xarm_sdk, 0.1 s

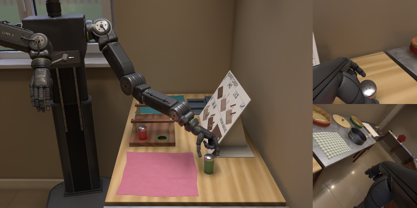R 571 13 328, 0 0 -100, 100 0 0, 81, tips 13 -10 103, 18 89 104, 3 90 105, -11 90 102, -24 88 86. L 620 576 82, 57 -6 -82, -15 -99 -4, 36, tips 13 -5 105, 13 -72 106, 5 -37 62, -8 -34 55, -18 -33 50. Base. Camera 1558 217 700, -91 15 -38, 18 98 -2
right.set_servo_cartesian([570.8, 13.4, 327.8, -179.9, 0.1, 90.0])
right.set_gripper_position(850)
right.move_thumb(12.5, -10.3, 103.3)
right.move_index(17.8, 89.0, 104.3)
right.move_middle(3.3, 89.6, 105.3)
right.move_ring(-10.5, 89.9, 102.2)
right.move_little(-23.7, 87.8, 85.8)
left.set_servo_cartesian([620.4, 575.8, 82.1, -177.4, -35.2, -10.4])
left.set_gripper_position(384)
left.move_thumb(12.7, -5.5, 104.8)
left.move_index(12.6, -72.4, 105.7)
left.move_middle(5.4, -36.6, 62.2)
left.move_ring(-8.1, -33.7, 55.0)
left.move_little(-17.7, -32.8, 49.8)
base.move(0.0, 0.0, 0.0)

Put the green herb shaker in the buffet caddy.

left.set_servo_cartesian([621.2, 576.4, 61.2, -177.4, -35.2, -10.4])
left.set_gripper_position(387)
left.move_thumb(13.1, -5.4, 104.8)
left.move_index(12.9, -73.1, 105.7)
left.move_middle(5.6, -36.6, 62.6)
left.move_ring(-8.5, -33.7, 55.7)
left.move_little(-17.3, -32.8, 50.1)
